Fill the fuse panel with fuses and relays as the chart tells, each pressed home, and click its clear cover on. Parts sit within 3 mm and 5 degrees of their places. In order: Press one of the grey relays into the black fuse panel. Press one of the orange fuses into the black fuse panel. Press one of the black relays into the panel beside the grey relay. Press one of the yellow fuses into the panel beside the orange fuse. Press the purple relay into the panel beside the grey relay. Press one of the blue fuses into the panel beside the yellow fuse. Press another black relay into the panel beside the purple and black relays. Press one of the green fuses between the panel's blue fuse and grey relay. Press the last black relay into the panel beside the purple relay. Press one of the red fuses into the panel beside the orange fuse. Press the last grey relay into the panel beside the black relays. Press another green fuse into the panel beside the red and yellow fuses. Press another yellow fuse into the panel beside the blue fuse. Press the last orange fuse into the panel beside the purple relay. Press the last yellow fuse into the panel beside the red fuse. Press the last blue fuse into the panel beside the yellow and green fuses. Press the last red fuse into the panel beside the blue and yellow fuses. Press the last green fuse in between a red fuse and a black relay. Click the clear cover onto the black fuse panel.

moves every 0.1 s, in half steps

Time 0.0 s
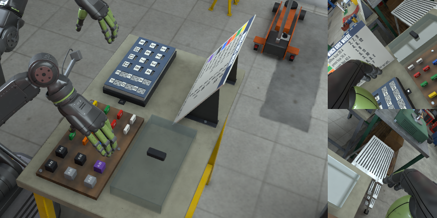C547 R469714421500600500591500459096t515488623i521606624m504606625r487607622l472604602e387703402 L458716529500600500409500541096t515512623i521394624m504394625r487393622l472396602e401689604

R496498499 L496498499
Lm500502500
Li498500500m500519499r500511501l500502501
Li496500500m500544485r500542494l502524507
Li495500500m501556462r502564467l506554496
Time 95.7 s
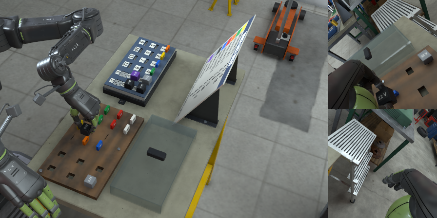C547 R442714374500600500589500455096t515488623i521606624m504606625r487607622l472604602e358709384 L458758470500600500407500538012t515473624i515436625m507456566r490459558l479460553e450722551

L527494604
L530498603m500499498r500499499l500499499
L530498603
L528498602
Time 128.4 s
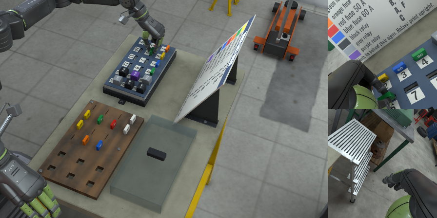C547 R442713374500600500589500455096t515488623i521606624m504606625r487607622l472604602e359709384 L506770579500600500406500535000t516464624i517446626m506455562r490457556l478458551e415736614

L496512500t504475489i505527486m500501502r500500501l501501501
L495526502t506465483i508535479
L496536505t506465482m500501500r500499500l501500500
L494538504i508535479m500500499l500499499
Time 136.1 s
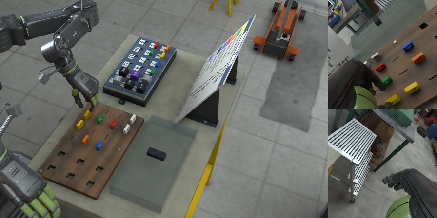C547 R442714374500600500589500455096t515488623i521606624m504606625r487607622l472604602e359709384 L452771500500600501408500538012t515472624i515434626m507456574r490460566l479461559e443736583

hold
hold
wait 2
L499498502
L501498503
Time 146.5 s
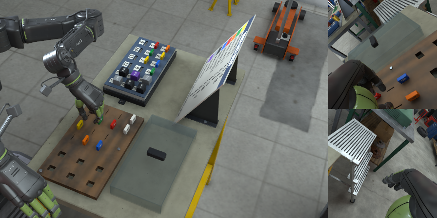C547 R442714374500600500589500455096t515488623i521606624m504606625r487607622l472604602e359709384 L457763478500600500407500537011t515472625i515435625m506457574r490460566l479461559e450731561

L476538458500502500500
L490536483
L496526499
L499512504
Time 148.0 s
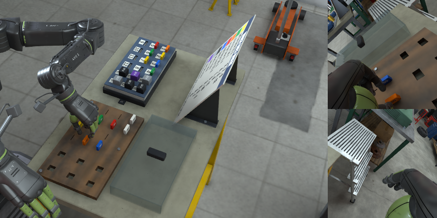C547 R442714374500600500589500455096t515488623i521606624m504606625r487607622l472604602e359709384 L454771472500600500407500538011t515472625i515435625m506457574r490460566l479461559e451736555

L499530504e500512504
L497528501t500494500e500510504
L498516499i501504500
L497508501t499497500i500504500
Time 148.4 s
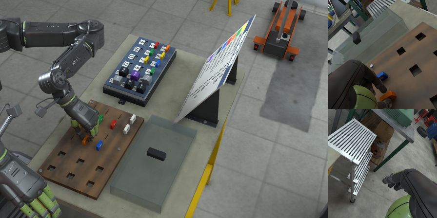C547 R442714374500600500589500455096t515488623i521606624m504606625r487607622l472604602e359709384 L454777472500600500407500538003t515465624i516439625m506457574r490460566l479461559e451738556

Lt499496500i500504500
Lt500495500i500504500
Lt500499500i500501500
Lt501496498i501504498r500500499
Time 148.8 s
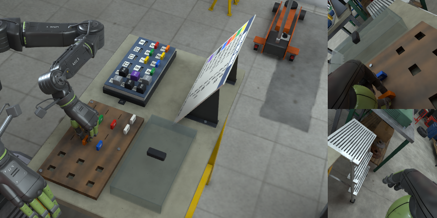C547 R442713374500600500589500455096t515488623i521606624m504606625r487607622l472604602e359709384 L454778472500600500407500538000t515463625i516442626m506457574r490460566l479461559e451738556

L499496502t501492497i501508497m500500497r500500497l500500498
L499480502t502489496i502511496
L499462502m500500497r500500497l501500497
L501444507m500500497r500500497
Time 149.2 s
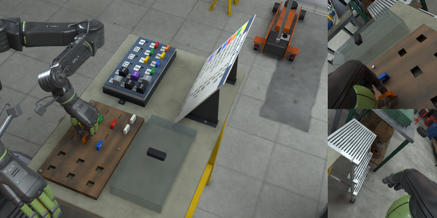C547 R442714374500600500589500455096t515488623i521606624m504606625r487607622l472604602e359709384 L454774473500600500407500538000t515462624i516443625m506456571r490460563l479461557e451736556

L507432516t501490497m500500497l501499498
L519432538m500500497r500500497l500500498
L529440561499498502500m500500497l500500498
L537460580e481484579
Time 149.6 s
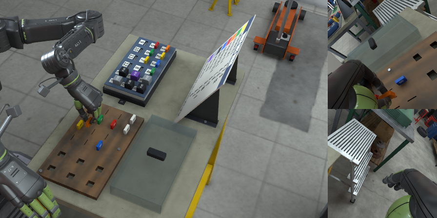C547 R442714374500600500589500455096t515488623i521606624m504606625r487607622l472604602e359709384 L458760480500600500407500537000t515462624i516443625m506456568r490460560l479460555e450731563

L542482588m500500497r500499497l500499498
L544494589
L544500589m500500497l500499498
L544500589500498500500
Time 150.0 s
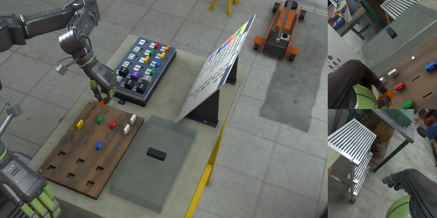C547 R442713374500600500589500455096t515488623i521606624m504606625r487607622l472604602e358709384 L468758500499600500407500537000t515462624i516443625m506456565r490459558l479459552e443732583

L544498589m500499498r499499499l500499499
L543498591
L542498588501498498500
L542498588r500499499l500500499
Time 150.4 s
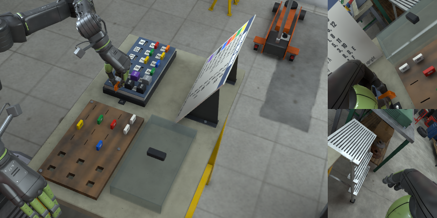C547 R442713374500600500589500455096t515488623i521606624m504606625r487607622l472604602e359709384 L478758520500600500407500536000t515462624i516443625m506455563r490458557l478458551e433735598

L544498589
L544498589
L542498588
L542498588500498500500
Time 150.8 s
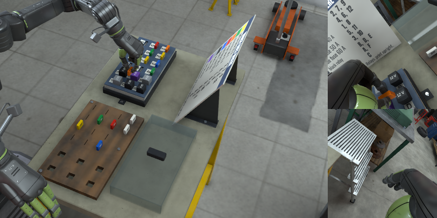C547 R442713374500600500589500455096t515488623i521606624m504606625r487607622l472604602e359709384 L488758540500600500407500536000t515462624i516443625m506455563r490457556l478458551e424736607

L539504585
L534512572
L524518553
L512522529
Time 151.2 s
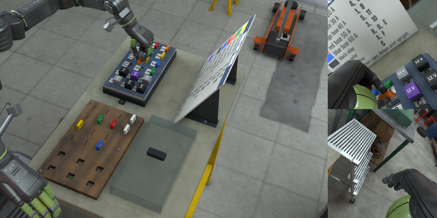C547 R442713374500600500589500455096t515488623i521606624m504606625r487607622l472604602e359709384 L496761555500600499406500535000t515462624i516443625m506455563r490457556l478458551e419736612

L503520510
L498510499
hold
hold
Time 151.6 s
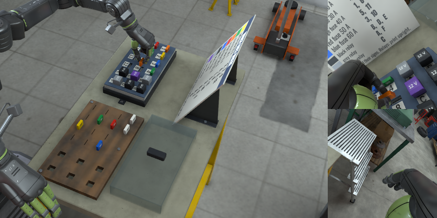C547 R442713374500600500589500455096t515488623i521606624m504606625r487607622l472604602e359709384 L497764557500600500406500535000t515462624i516443625m506455563r490457556l478458551e418736612

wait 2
L497496497
hold
L497496497
hold
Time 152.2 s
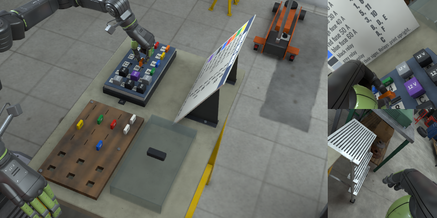C547 R442713374500600500589500455096t515488623i521606624m504606625r487607622l472604602e359709384 L497764556500600500406500535000t515462624i516443625m506455563r490457556l478458551e418736612

hold
hold
L496504500
L495512502
L497518503
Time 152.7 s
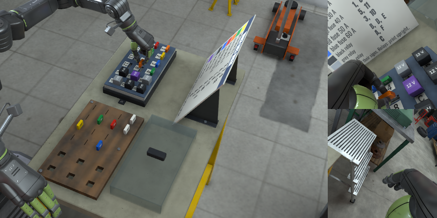C547 R442713374500600500589500455096t515488623i521606624m504606625r487607622l472604602e359709384 L496766557500600499406500535000t515462624i516443625m506455563r490457556l478458551e417737613

L497522503
L496520500
L496516499
L498508499
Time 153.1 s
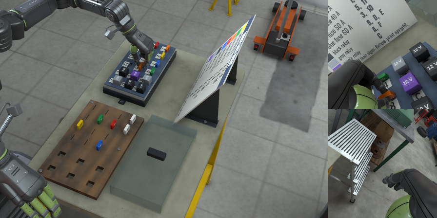C547 R442713374500600500589500455096t515488623i521606624m504606625r487607622l472604602e359709384 L496770557500600499406501535000t515462624i516443625m506455563r490457556l478458551e416737613

hold
hold
L498506499t502486495i502513496l501500501
L496512499t503475489i504523490m500500501r500500501
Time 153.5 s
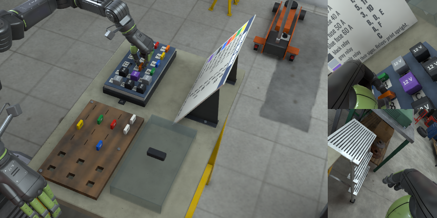C547 R442713374500600500589500455096t515488623i521606624m504606625r487607622l472604602e359709384 L496770557500600499406501535000t515462624i516443625m507455563r490457556l478458551e416737613

L496524500t505466482i506532482
L497534503t505466481i507532481
L495538502t505466482i507533481m500500499r500499499
L497538503
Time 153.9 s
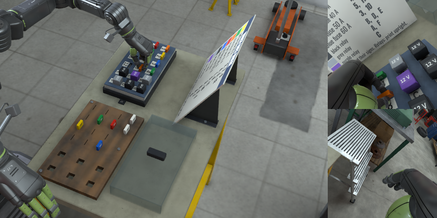C547 R441713374500600500589500455096t515488623i521606624m504606625r487607622l472604602e359709384 L496772557502600499406503535000t515460623i516444625m507455563r490457557l478458552e415737614

L495534502l500500499
L495530502
L497516501
L497502501
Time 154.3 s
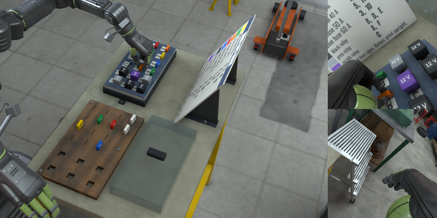C547 R442713374500600500589500455096t515488623i521606624m504606625r487607622l472604602e359709384 L496772557501600499406501535000t515460623i516443625m507455563r490457556l478458551e415737614

L497500501
hold
L496500500
hold
Lt503474488i505526487
L496498500t501491497i502509497
L496494500t500501500i500499500
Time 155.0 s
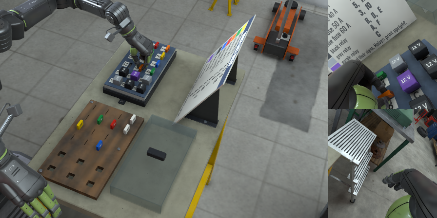C547 R442713374500600500589500455096t515488623i521606624m504606625r487607622l472604602e359709384 L496772557500600499406500535000t515461624i516443625m507455563r490457556l478458551e416737614

L498490499t500503500i499497500
L498484499t500505500i499496500
L495468496t500510500i499493499m500501505r500502503l500501503
L490456487i499493500m500501504r500501503
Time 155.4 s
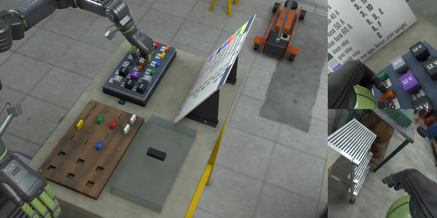C547 R442713374500600500589500455096t515488623i521606624m504606625r487607622l472604602e359709384 L496769557500600500406500535005t515466624i515438625m507456564r490457556l478459551e416737613

L475458466t500506500i499497500m500501508r500502507l501502506
L458468444t500502501r500501504l501501503
Re502500501 L446478426i500501500m500499504l500500502e518492488
L439490415m500500502r500500502l500500502
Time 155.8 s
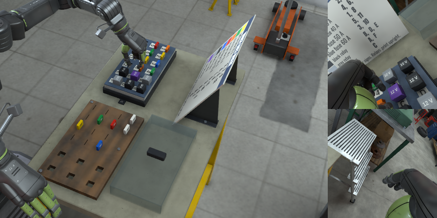C547 R442713374500600500589500455096t515488623i521606624m504606625r487607622l472604602e359709384 L488762546500600500406500535012t515472624i515434625m507457571r490459562l478460556e419736611

L437494414500502500500m500500502
L437498414r500500502
L436498414m499500502r500500502l500500502
L436498414500502500500
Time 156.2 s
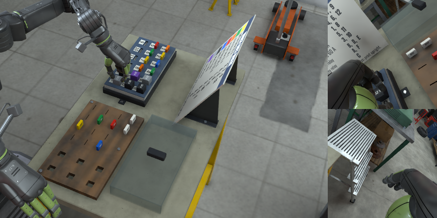C547 R442713374500600500589500455096t515488623i521606624m504606625r487607622l472604602e359709384 L475762527500600500407500536012t515472625i515434625m507457573r490459564l478461558e427736605

L437496414
L437496414r500501501l501500501e551484437
L437498414e553484428
L437498414500502500500e553490418
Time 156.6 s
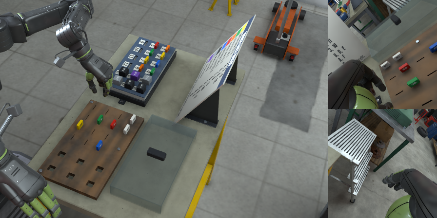C547 R442713374500600500589500455096t515488623i521606624m504606625r487607622l472604602e359709384 L461762508500600500407500536012t515472625i515434625m506457574r490460566l479461560e439733591

L439504415e548490412
L442512420
L453526440500502500500
L470538462
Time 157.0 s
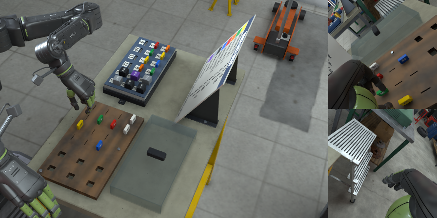C547 R442714374500600500589500455096t515488623i521606624m504606625r487607622l472604602e359709384 L449765491501600501407500538012t515472625i515434625m506457574r490460566l479461560e448732572

L485534483
L494526498
L497514501
hold
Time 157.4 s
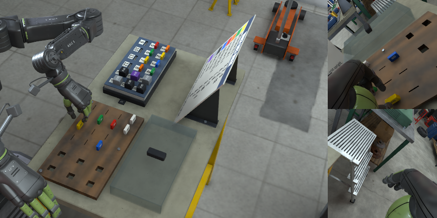C547 R442713374500600500589500455096t515488623i521606624m504606625r487607622l472604602e359709384 L447771488500600500407500538012t515472625i515434625m506457574r490460566l479461560e449735569

hold
L499498502
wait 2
L499500504
L500500504
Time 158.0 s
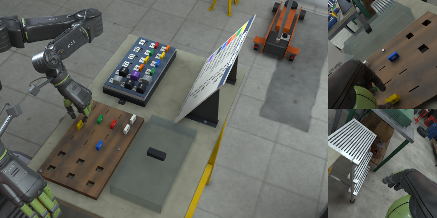C547 R442714374500600500589500455096t515488623i521606624m504606625r487607622l472604602e359709384 L447771488500600500407500538012t515472625i515434625m506457574r490460566l479461560e448735570

hold
hold
hold
L498514499t500494499i500504500
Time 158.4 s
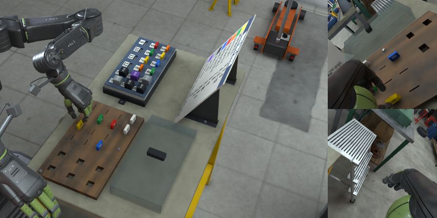C547 R442714374500600500589500455096t515488623i521606624m504606625r487607622l472604602e359709384 L448772489500600500407500538012t515472625i515434625m506457574r490460566l479461560e448736570

L498530499
L497528501t500494500i500504500
L499516502i500505500
L497508501t500497500
